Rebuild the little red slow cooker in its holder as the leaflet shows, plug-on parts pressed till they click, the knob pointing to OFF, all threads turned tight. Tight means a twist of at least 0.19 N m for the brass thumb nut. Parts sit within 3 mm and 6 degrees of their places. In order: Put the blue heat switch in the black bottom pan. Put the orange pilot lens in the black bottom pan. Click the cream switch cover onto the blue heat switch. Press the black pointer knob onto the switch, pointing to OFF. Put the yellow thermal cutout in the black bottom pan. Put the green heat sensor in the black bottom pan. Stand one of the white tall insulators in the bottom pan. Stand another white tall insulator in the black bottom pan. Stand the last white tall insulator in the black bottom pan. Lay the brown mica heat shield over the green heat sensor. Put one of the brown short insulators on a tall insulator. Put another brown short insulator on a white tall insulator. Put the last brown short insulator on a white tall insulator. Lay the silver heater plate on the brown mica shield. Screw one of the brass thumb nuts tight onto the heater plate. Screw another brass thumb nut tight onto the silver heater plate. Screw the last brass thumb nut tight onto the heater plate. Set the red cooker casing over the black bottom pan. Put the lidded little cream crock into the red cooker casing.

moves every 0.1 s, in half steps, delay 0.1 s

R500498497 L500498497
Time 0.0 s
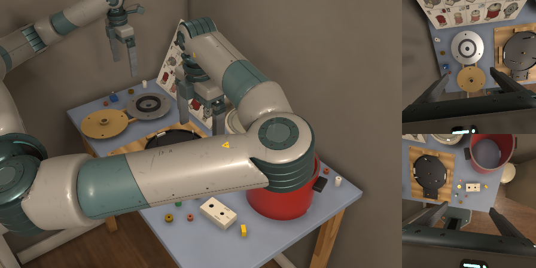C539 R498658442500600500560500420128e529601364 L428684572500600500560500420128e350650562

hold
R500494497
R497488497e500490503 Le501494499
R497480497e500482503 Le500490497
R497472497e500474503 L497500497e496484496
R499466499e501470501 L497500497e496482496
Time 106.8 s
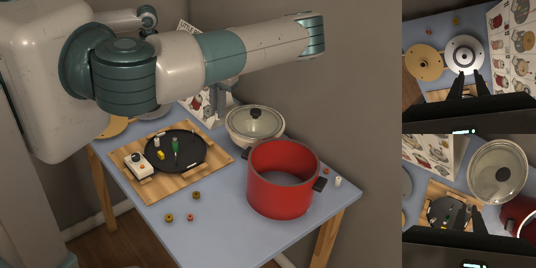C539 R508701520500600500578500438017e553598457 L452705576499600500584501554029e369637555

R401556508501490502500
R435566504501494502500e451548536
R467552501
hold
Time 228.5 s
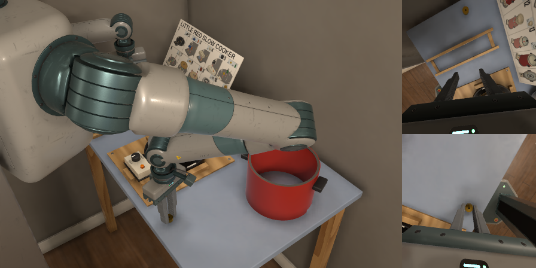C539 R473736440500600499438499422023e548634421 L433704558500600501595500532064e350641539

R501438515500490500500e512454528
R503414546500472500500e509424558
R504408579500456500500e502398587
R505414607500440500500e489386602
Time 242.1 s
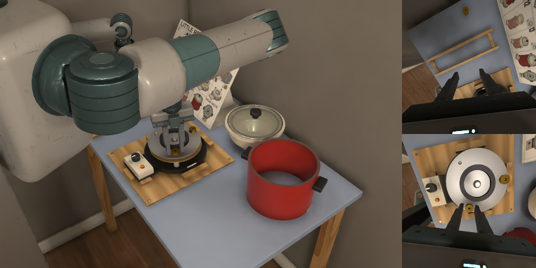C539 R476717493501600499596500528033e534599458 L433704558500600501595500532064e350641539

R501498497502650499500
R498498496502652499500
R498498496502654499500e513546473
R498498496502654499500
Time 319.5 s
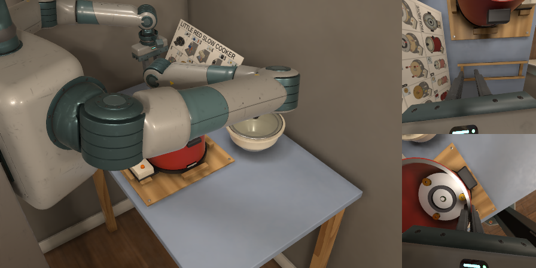C539 R470707487500600500484500401006e543627446 L452705576500600500424500435033e370621555

R508498498
R505496502
R505496504
R500496504
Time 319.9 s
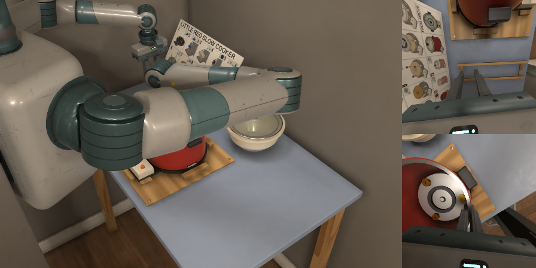C539 R471707487499600501484500401006e544627445 L452704576500600500424500435033e370621555

R497496504
R495496503505502497500
R494496501
R495496498
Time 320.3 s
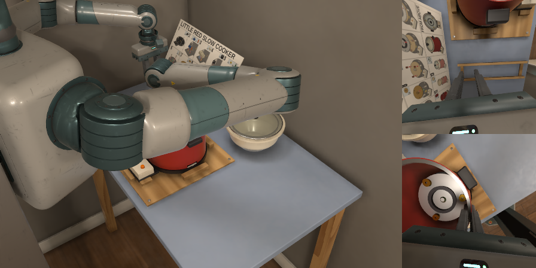C539 R471708487500600500484500401006e543627446 L452704576500600500424500435033e370621555

R495496496
R499496494
R501496493
R506496495
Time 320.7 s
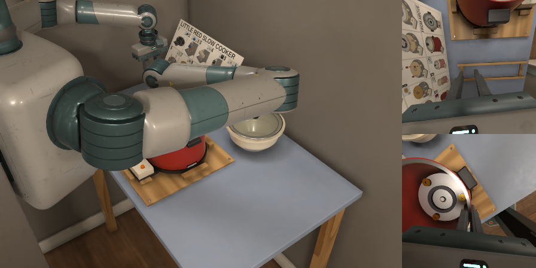C539 R470708487501600501483501401006e543627446 L452705576500600500424500435033e370621555

R504498498
R503500501
R499502503
R499506503
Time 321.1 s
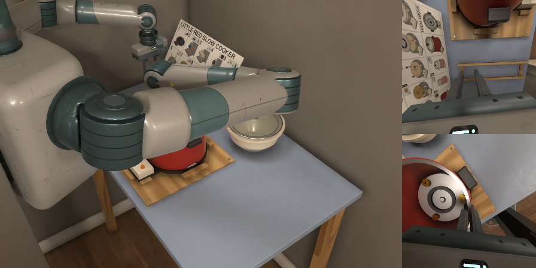C539 R470708487500600501484501401006e543628446 L452704576500600500424500435033e370621555

R500506500
hold
R502500499
hold
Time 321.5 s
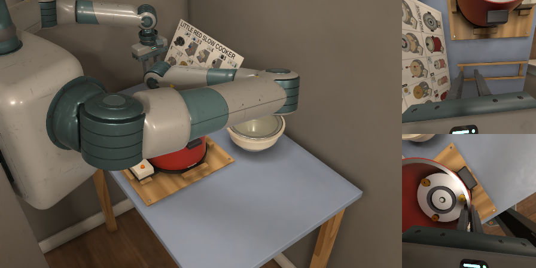C539 R470709487501600501484501401006e543628446 L452705576500600500424500435033e370621555

hold
R500500500500500500525
hold
R499500498
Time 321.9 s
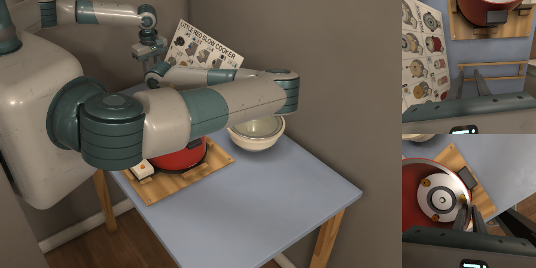C539 R470710487500600501484501401031e543629446 L452704576500600500424500435033e370621555

hold
R500482496
R500452496
R502418499
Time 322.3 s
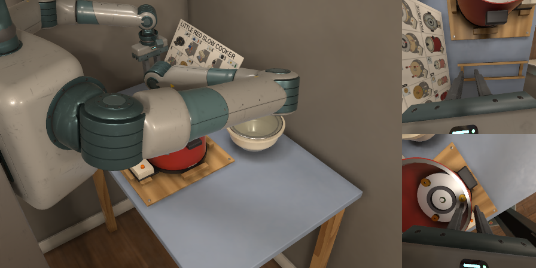C539 R470709487500600501484501401031e543628446 L452705576500600500424500435033e370621555

R504388500
R521384510e519420497
R544400520e524426485
R573434537e532444470
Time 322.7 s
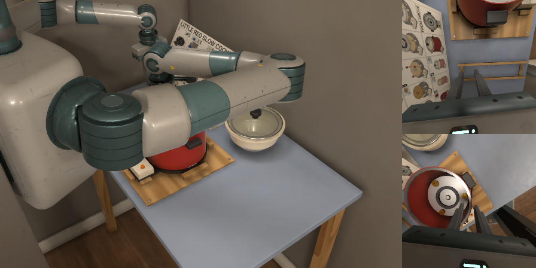C539 R472693488500600501484501401031e545619446 L452704576500600500424500435033e370621555

R598470551 L501498497
R617496562498500501526
R626510566
R629516569
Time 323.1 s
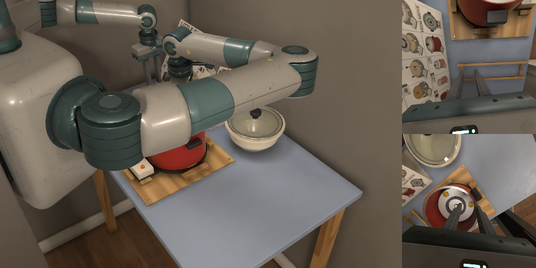C539 R487688497500600500484500401056e550612441 L452705576500600500424500435033e370621555

R629518569
R629518569
R630518570
R630518570
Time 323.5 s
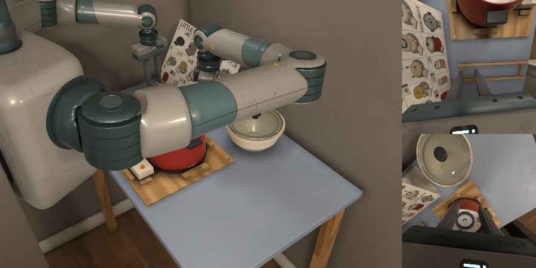C539 R507691508499600499484499401057e553613437 L452704576500600500424500435033e370621555

R630520570
R630520570
R630518570
R620516564
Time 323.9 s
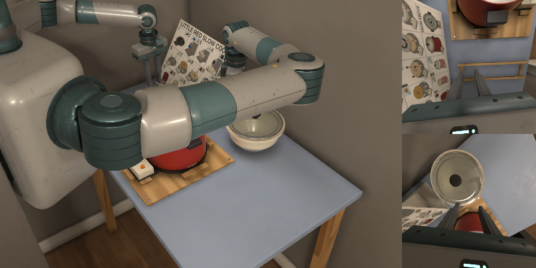C539 R527694519499600499484499401057e552614437 L452704576500600500424500435033e370621555

R604514554
R576512540
R545506522
R519502511
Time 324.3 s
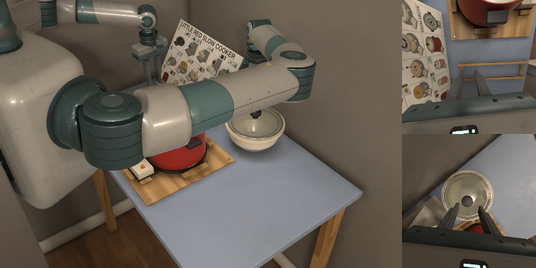C539 R543697527499600499484499401057e548616442 L452705576500600500424500435033e370621555

hold
hold
hold
hold
R499514498
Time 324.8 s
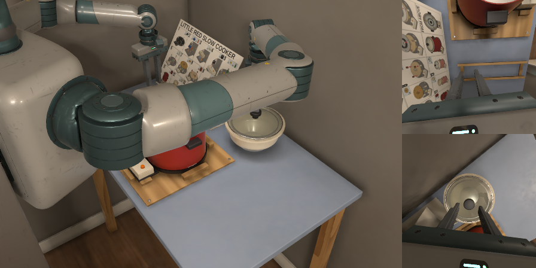C539 R544697528500600500484500401057e548616443 L452704576500600500424500435033e370621555

R501528497
R501542497
R501546497
R501538497
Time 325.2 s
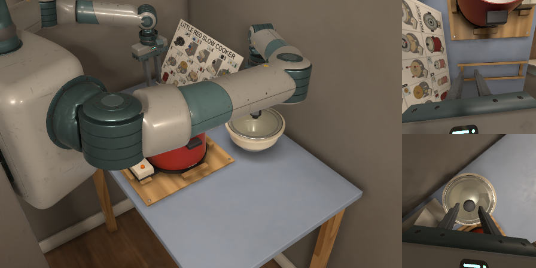C539 R545701528500600500484500401057e547618444 L452704576500600500424500435033e370621555

R501530497
hold
hold
hold
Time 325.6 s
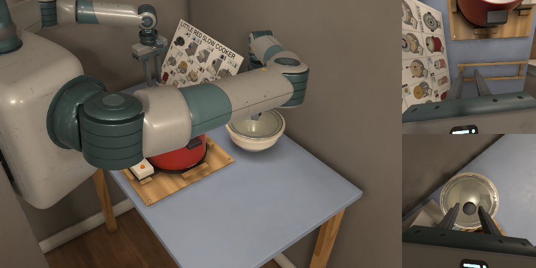C539 R545706529500600500484500401057e546621444 L452704576500600500424500435033e370621555

R498500496500500500460
R498500496500500500460
R498498496500500500460
hold
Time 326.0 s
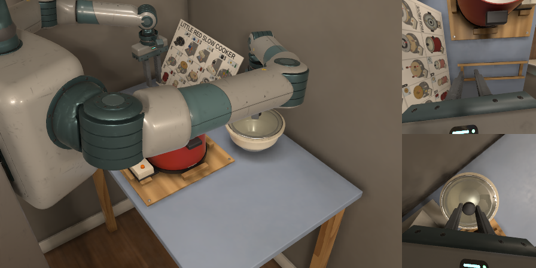C539 R545706528500600500484500401038e546621444 L452704576500600500424500435033e370621555

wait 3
R504498487
R509498478
R512498467
R514498461
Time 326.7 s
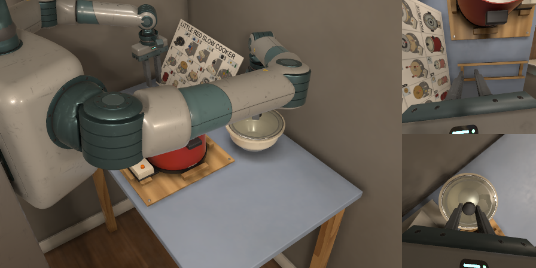C539 R545706527500600500484500401039e547621443 L452705576500600500424500435033e370621555

R517500455
R518500455
R517500458
R515500463
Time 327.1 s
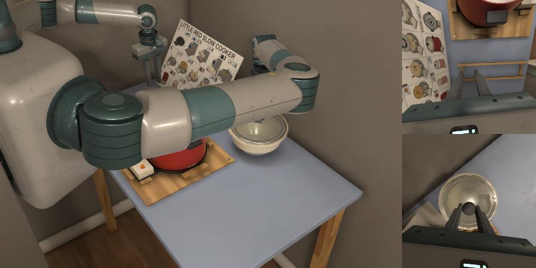C539 R547706522500600501484501401039e551621438 L452704576500600500424500435033e370621555

R510500475
R505500488
hold
R501500497498500501519
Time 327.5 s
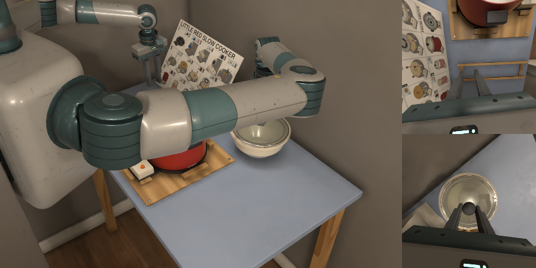C539 R549706519500600501484501401039e553621434 L452704576500600500424500435033e370621555

hold
hold
hold
hold
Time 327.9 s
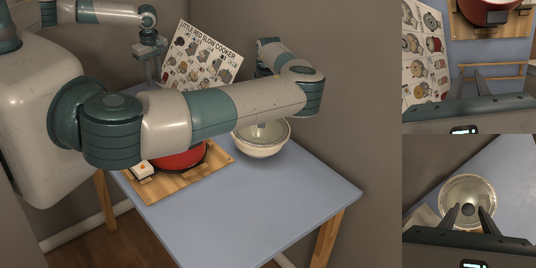C539 R549706519500600500484500401058e553621435 L452704576500600500424500435033e370621555

hold
hold
R497498499
R496498502500500500460
R496498502500500500460
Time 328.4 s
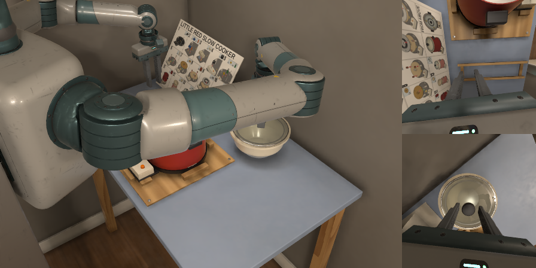C539 R549706519500600500484500401058e553621435 L452704576500600500424500435033e370621555

R496496500500500500460
R497496499500500500490
R497496499500500500490
R498496501500500500490
R497494504
